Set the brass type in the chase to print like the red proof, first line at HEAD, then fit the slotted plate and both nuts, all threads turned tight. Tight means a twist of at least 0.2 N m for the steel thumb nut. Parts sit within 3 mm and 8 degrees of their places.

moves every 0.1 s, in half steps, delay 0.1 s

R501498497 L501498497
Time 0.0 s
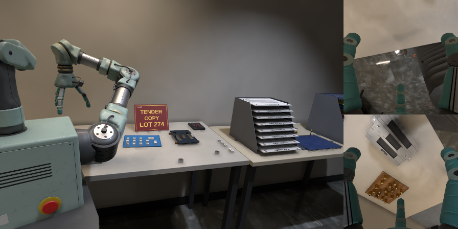C517 R388569463500600500416500446142t500418647i571541647m429541647e453536472 L321592423500600500584500554142t500582647i571459647m429459647e282541365

R501494497 L501494497
R501484497e497488499 L501484497e499488503
R502468499e498472501 L502468499e501472504
R502452499e498456501 L502452499e501456504
R503438498e497442499 L502438499e502444503
R502432496e496438498 L501432497e502440503
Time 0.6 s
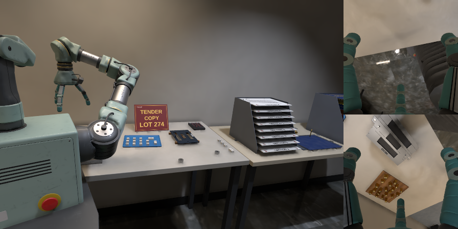C517 R388564463500600500416500446142t500418647i571541647m429541647e453530472 L321587423500600500584500554142t500582647i571459647m429459647e282535365

R501430497e496436498 L501430497e504438502
R501436497e494440499 L502436496e502442503
R501440497e496444501 L502440499e502444503
R501444497e498446501 L502444499e501446504
R502442499e498444501 L502442499e501444504
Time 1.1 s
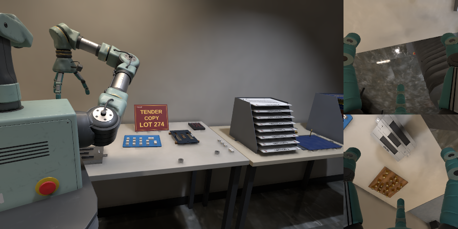C517 R388551463500600500416500446142t500418647i571541647m429541647e453517472 L321574422500600500584500554142t500582647i571459647m429459647e282522365

R502440499e498444501 L501440497e499444503
R502440499e497444502 L502440496e499444503
R502440496e497444502 L501440497e499444503
R501442497e497444502 L501442497e499444503
R501448497e498450504 L502450499e498448504
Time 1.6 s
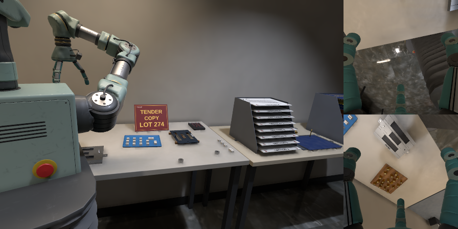C517 R388540463500600500416500446142t500418647i571541647m429541647e453506472 L321562423500600500584500554142t500582647i571459647m429459647e282511365

R501462497e497462507 L502462499e498462504
hold
hold
L501496497
hold
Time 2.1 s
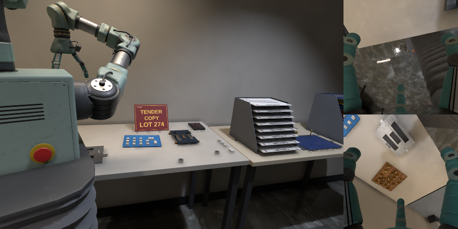C517 R388534463500600500416500446142t500418647i571541647m429541647e453501473 L321557423500600500584500554142t500582647i571459647m429459647e282506365

hold
hold
hold
B500501498
B499502493
B499504486
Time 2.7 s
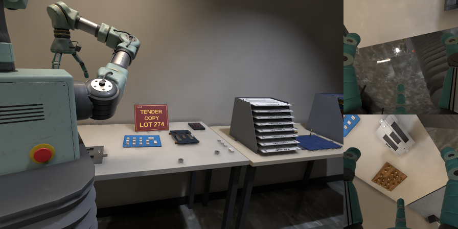C517 R389534463500600500416500446142t500418647i571541647m429541647e453501472 L322557423500600500584500554142t500582647i571459647m429459647e282506366

B498507479
B498509473
B497511466
B497513460
B496516454
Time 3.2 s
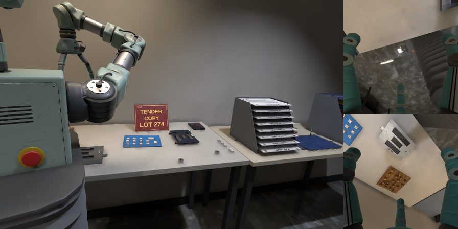C517 R397534461500600500411500455142t500418647i571541647m429541647e462501463 L326557428500600500589500545142t500582647i571459647m429459647e280506375

B496518448
B495519442
B495520437
B495522433
B495524428
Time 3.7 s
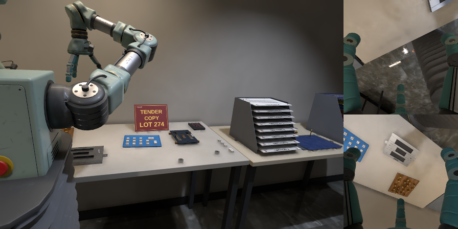C517 R411534455500600500404500472142t500418647i571541647m429541647e474501448 L335557436500600500596500528142t500582647i571459647m429459647e280506390

B495525424
B495526421
B494528418
B494529415
B494529413
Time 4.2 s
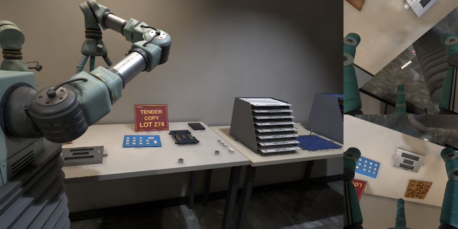C517 R431534441500600500400500503142t500418647i571541647m429541647e489501412 L353557446500600500600500497142t500582647i571459647m429459647e287506421

B494529411
B494530410
B494530409
B494530410
B494530410
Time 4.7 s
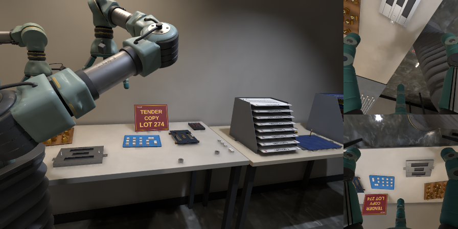C517 R446534420500600500406500535142t500418647i571541647m429541647e492501374 L373557449500600500594500465142t500582647i571459647m429459647e303506446

B494530411
B494529412
B494528415
B494527417
B495526420
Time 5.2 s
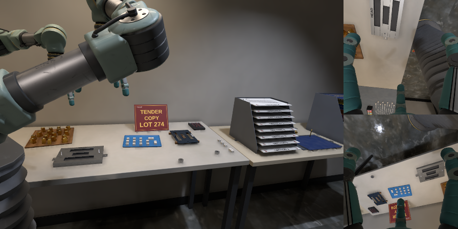C517 R452534398500600500419500559142t500418647i571541647m429541647e485501345 L391557447500600500581500441142t500582647i571459647m429459647e321506462

B495525423
R499498498 B495524428
B495523432
B495521437
B495519442
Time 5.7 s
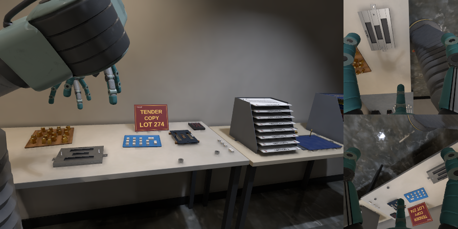C517 R454534378500600500438500578142t500418647i571541647m429541647e471501316 L407557440500600500562500422142t500582647i571459647m429459647e344506473

B496517447
B496516453
B497514459
B497512465
B498509471
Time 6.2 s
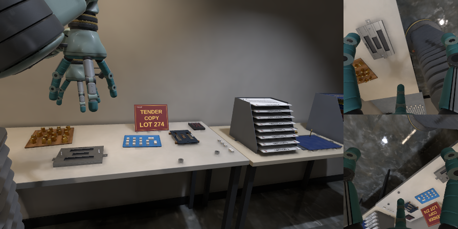C517 R451534363500600500453500588142t500418647i571541647m429541647e455501298 L416557433500600500547500412142t500582647i571459647m429459647e362506477

B498507478
B499505485
B499503492
hold
hold
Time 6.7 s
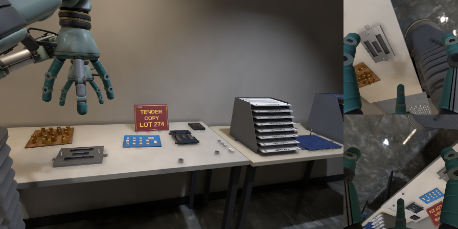C517 R450534359500600500457500590142t500418647i571541647m429541647e450501294 L419557431500600500543500409142t500582647i571459647m429459647e367506478

hold
L479508522500498500500
L458518548500496500500
L432534582500490500500
L414544604500488500500
L402550619500486500500
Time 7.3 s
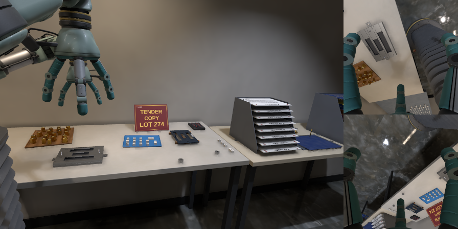C517 R450534359500600500457500590142t500418647i571541647m429541647e450501294 L414559437500600500544500410142t500582647i571459647m429459647e361508482

L397552623500484500500
L397552623500482500500
L397552623500480500500
L399552622501480502500
L399552622501480502500
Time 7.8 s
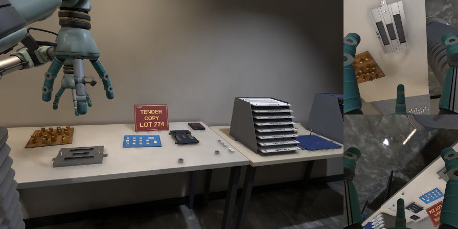C517 R450534360500600500457500590142t500418647i571541647m429541647e450501294 L395570461500600499554499416142t500582647i571459647m429459647e332519494

L399552622501480502500
L397552623502480499500
L397550623502480499500
L397550623503480501500
L399550622501480502500
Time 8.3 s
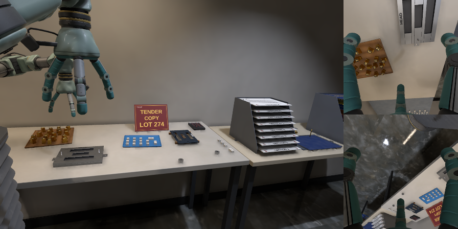C517 R450534360500600500457500590142t500418647i571541647m429541647e450501294 L373582489501600499566499425142t500582647i571459647m429459647e301534494

L399552622501480502500
L399552622501482502500
L399552622503484501500
L403548614503486501500
L412542603503486501500
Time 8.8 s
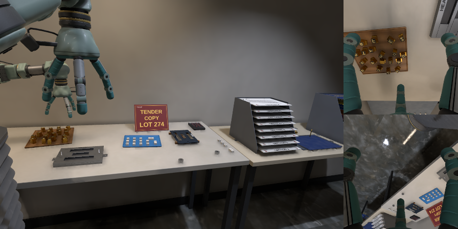C517 R450534360500600500457500590142t500418647i571541647m429541647e450501294 L355592511500600499575499433142t500582647i571459647m429459647e288541490

L429534584
L444526564503492501500
L465514538
hold
hold
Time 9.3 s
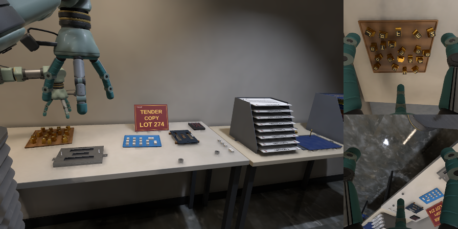C517 R450534360500600500457500590142t500418647i571541647m429541647e450501294 L341599528500600500579500439142t500582647i571459647m429459647e283544488

hold
L499496498500500500500
Le508504502
hold
hold
hold
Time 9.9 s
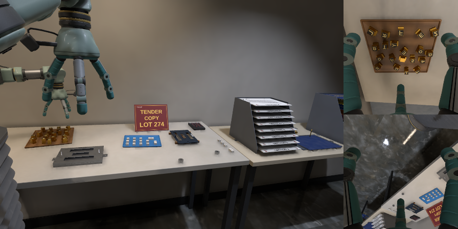C517 R450534360500600500457500590142t500418647i571541647m429541647e450501294 L340600529500600500579500439142t500582647i571459647m429459647e283545488

hold
L497516509500514500500t500492500i493504500m507504500
L495538525500534500500t500488500i489506500m511506500
L491566544500562500500t500489500i490506500m510506500
L492582556500584500500t500491500i491505500m509505500
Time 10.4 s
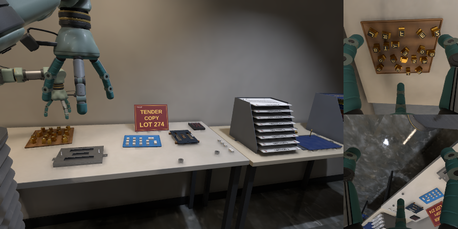C517 R450534359500600500457500590142t500418647i571541647m429541647e450501294 L340602531500600500575500434133t500575647i564463647m436463647e284544488

L490588560502592499500t500494500i490506500m510506500
L490582557502588499500t500495500i490506500m510506500
L491566547502570499500t500495500i491505500m509505500
L493550536502550499500t500493500i490506500m510506500
L496530522502530499500t500492500i490506500m510506500
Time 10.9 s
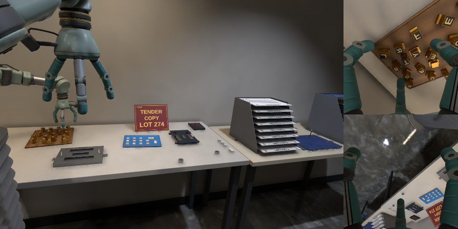C517 R450534360500600500457500590142t500418647i571541647m429541647e450501294 L339619542500600499529499404103t500563647i550471647m450471647e292543492

Lt500492500i490506500m510506500
Lt500492500i490506500m510506500
Lt500492500i490506500m510506500
Lt500492500i489506500m511506500
Lt500489500i489506500m511506500
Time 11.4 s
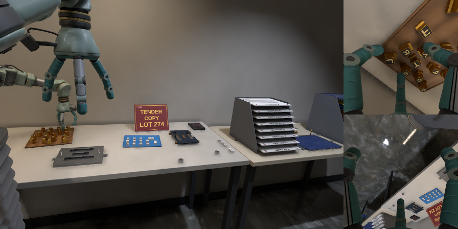C517 R450534360500600500457500590142t500418647i571541647m429541647e450501294 L338623545500600500516500401072t500551647i535480647m465480647e295543493

Lt500488500i489506500m511506500
Lt500488500i489507500m511507500
L499494496t500487500i490506500m510506500
L498492494t500487499i494503499m506503499
Lt500487499i496502499m504502499
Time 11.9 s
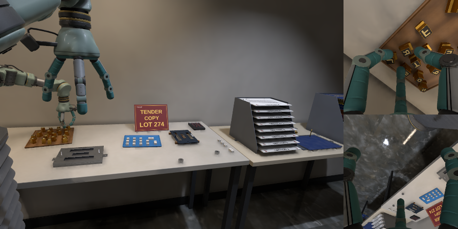C517 R450534360500600500457500590142t500418647i571541647m429541647e450501294 L338623545500600500516500401033t500531647i518490647m482490647e295543493

Lt500498499i496502498m504502498
Lt500492497i486508494m514508494
Lt500496500i500500501m500500501
Lt500497501i503498502m497498502
Lt500499502
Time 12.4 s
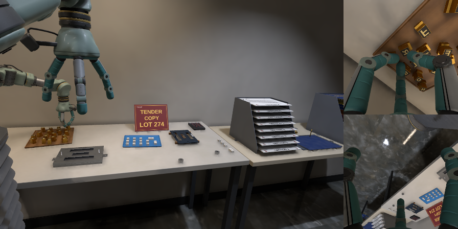C517 R450534360500600500457500590142t500418647i571541647m429541647e450501294 L338622545500600500516500401014t500520645i511494645m489494645e295543493

Lt500514501i497502501m503502501
hold
hold
hold
hold
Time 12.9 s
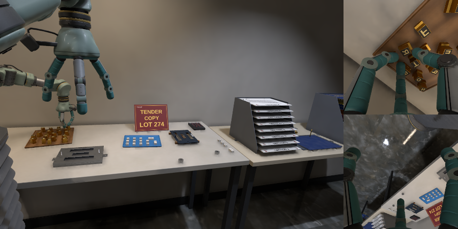C517 R450534360500600500457500590142t500418647i571541647m429541647e450501294 L338622545500600500516500401022t500533647i510494647m490494647e295543493

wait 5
L501508497500504500500
L502520499500506500500
L500530500
L499530498
L499524498
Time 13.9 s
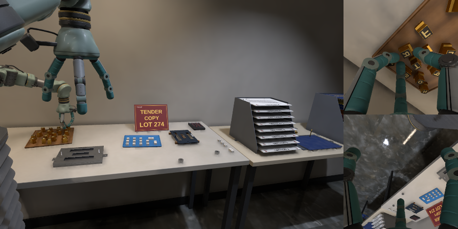C517 R450534360500600500457500590142t500418647i571541647m429541647e450501294 L339626545500600500514500401022t500534647i510494647m490494647e297543493

L498516497
L498508497
hold
hold
hold
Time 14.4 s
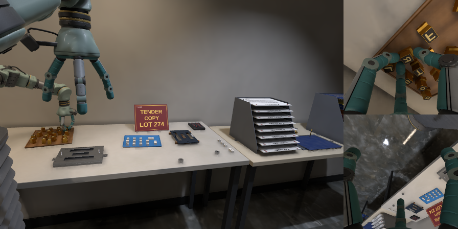C517 R450534360500600500457500590142t500418647i571541647m429541647e450501294 L338629545500600500513500401022t500534647i510494647m490494647e298544493

L501496497
hold
Lt500485500i492504496m508504496
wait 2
Lt500485497i492506495m508506495
Lt500480494i488510491m512510491
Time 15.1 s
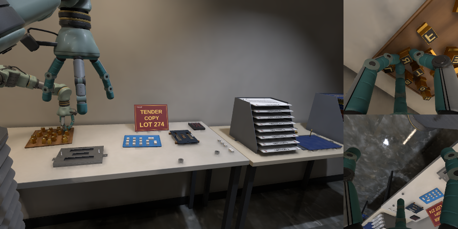C517 R450534359500600500457500590142t500418647i571541647m429541647e450501294 L339629545500600500513500401012t500525649i507495646m493495646e298544493

Lt500476491i486513489m514513489
Lt500473487i487514489m513514489
Lt500472486i488516489m512516489
Lt500472485i489517489m511517489
hold
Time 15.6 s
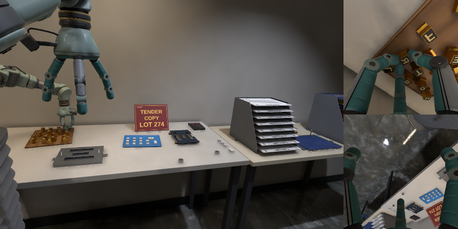C517 R450534360500600500457500590142t500418647i571541647m429541647e450501294 L339629545500600500513499401011t500523649i506494645m494494645e298544494

hold
L498480497
L498458497
L501422497
L499400496
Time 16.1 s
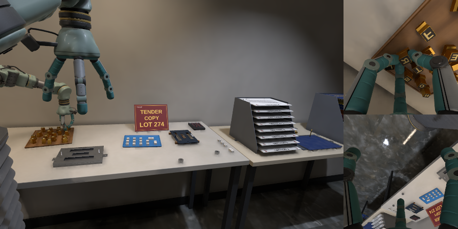C517 R450534360500600500457500590142t500418647i571541647m429541647e450501294 L338626545500600500513500401011t500523649i506494645m494494645e297544493

L499412496
hold
hold
hold
hold
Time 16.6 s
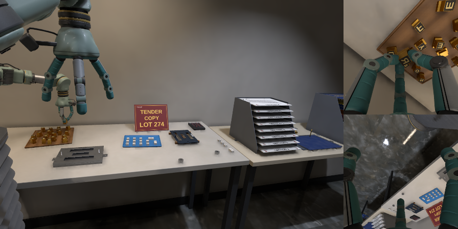C517 R450534359500600500457500590142t500418647i571541647m429541647e450501294 L338614545500600500513500401011t500523649i506494645m494494645e293542492

hold
L514494471500476500500
L531494445500450500500
L546494418497416499500
L553496406497396499500
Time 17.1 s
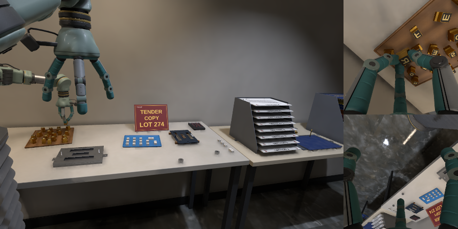C517 R450534360500600500457500590142t500418647i571541647m429541647e450501294 L342614539500600500534500406011t500523649i506494645m494494645e291543491

L555496403496382498500
L556496404498376497500
L552496409498372497500
L550496410498372497500
L547496413497372495500
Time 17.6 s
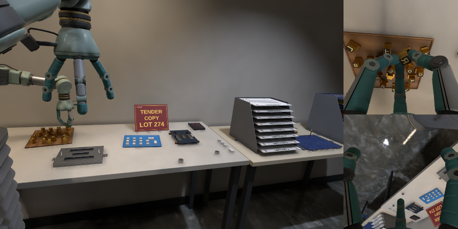C517 R450534360500600500457500590142t500418647i571541647m429541647e450501294 L353614521502600499592498461011t500523649i506494645m494494645e289543491

L548496414499372496500
L547496415501374494500
L546496418501374494500
L546496418501376494500e531492510
Re501500502 L546496418499378496500e543486514
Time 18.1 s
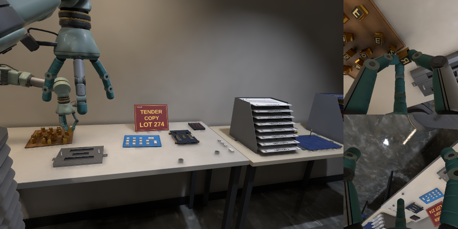C517 R450534360500600500457500590142t500418647i571541647m429541647e450501294 L362614506505600503593495537011t500523649i506494645m494494645e290543491

L548496417501378497500e557482520
L548496414501378497500e567488520
Re499502503 L550494410503376498500e577500521
Re501500502 L553496406503378498500e588512520
L556500404503382498500
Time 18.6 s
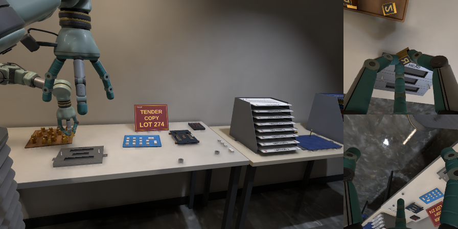C517 R450534360500600500457500590142t500418647i571541647m429541647e450501294 L372614490503600508536492593011t500523649i506494645m494494645e300541494

L554508408502396499500
L547516420502418499500
L535518438500446500500
L519512460500470500500
hold
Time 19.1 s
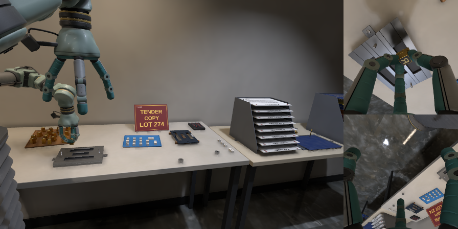C517 R450534360500600500457500590142t500418647i571541647m429541647e450501294 L381617475498600509477491597011t500523649i506494645m494494645e318544497

hold
hold
hold
hold
hold
L499498498
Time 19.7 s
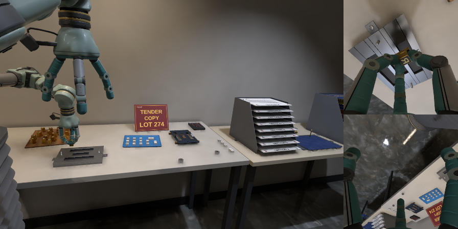C517 R450534360500600500457500590142t500418647i571541647m429541647e450501294 L382617473497600509473491596011t500523649i506494645m494494645e320545497

L500498500
hold
hold
hold
L494518499
L493536500
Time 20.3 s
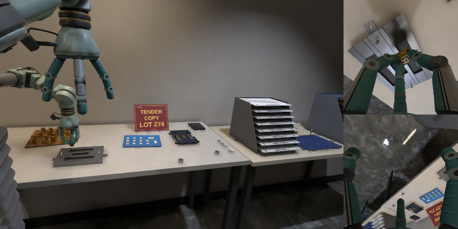C517 R450534360500600500457500590142t500418647i571541647m429541647e450501294 L382617474497600509473491596011t500523649i506494645m494494645e320545497

L493546500
L494540499
L496528498
L498520497
L498514497
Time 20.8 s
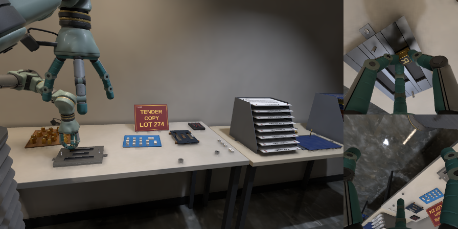C517 R450534360500600500457500590142t500418647i571541647m429541647e450501294 L381625474497600509473491596011t500523649i506494645m494494645e321548497

L497510495
hold
hold
L498498497
hold
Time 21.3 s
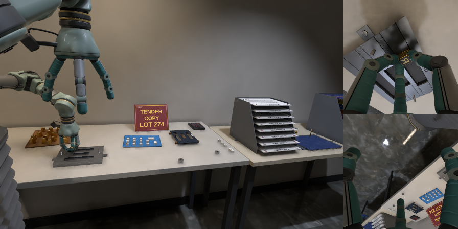C517 R450534360500600500457500590142t500418647i571541647m429541647e450501294 L381627474498600509473491596010t500523649i506494645m494494645e321549497

hold
Lt500514499i506497500m494497500
Lt500511497i508496500m492496500
Lt500509496i508495500m493495500
Lt500512498i504497501m496497501
Lt500505501i499501501m501501501
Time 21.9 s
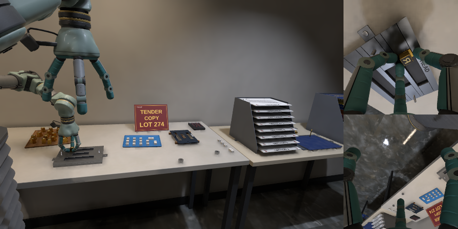C517 R450534359500600500457500590142t500418647i571541647m429541647e450501294 L381628474497600509473491596027t500533645i513491645m488491645e321549497

Lt500500502i497503501m502503501
Lt500496501m503503501
Lt500496500
Li499502500m501502500
hold
Lm500501500
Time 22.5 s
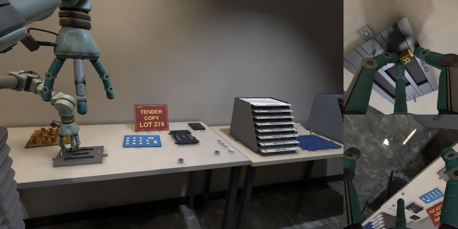C517 R450534359500600500457500590142t500418647i571541647m429541647e450501294 L381627474497600509473491596023t500534646i510494646m490494647e321549497

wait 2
L499480498
L497462502
L484448523499502498500
L469448550499506498500
L446462585497514499500
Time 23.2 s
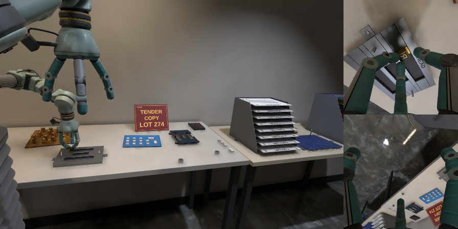C517 R450534359500600500457500590142t500418647i571541647m429541647e450501294 L379621477498600509474491596023t500534646i510494646m490494647e316546497

L429476613497520499500
L419490630496526501500
L414494638494528499500
L414496640494530499500
L414496640496532498500
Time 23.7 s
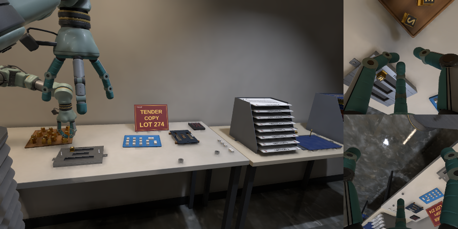C517 R450534360500600500457500590142t500418647i571541647m429541647e450501294 L364619501499600505490495599022t500534646i510494646m490494647e296543493

L414496640497532499500
L413496639497532499500
L414496638497532502500
L416496636497530502500
L422500628498526501500
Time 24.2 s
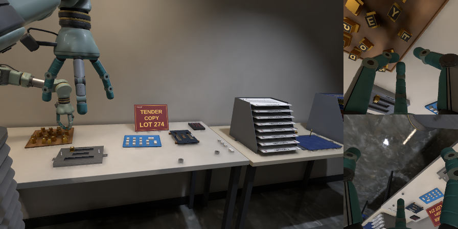C517 R450534360500600500457500590142t500418647i571541647m429541647e450501294 L348619530500600501512499599022t500534646i510494646m490494647e290543491

L429504616498522501500
L442512592500516500500
L457516568500512500500
L473514538
L485508517
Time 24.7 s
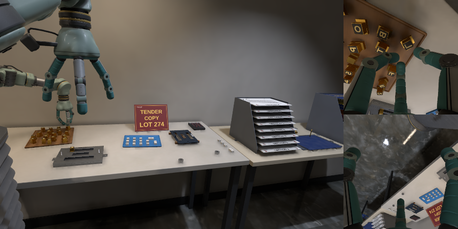C517 R450534360500600500457500590142t500418647i571541647m429541647e450501294 L337622548500600500523500597022t500534646i510494646m490494647e296544493

hold
L497498499
hold
hold
L501508497
L501520497
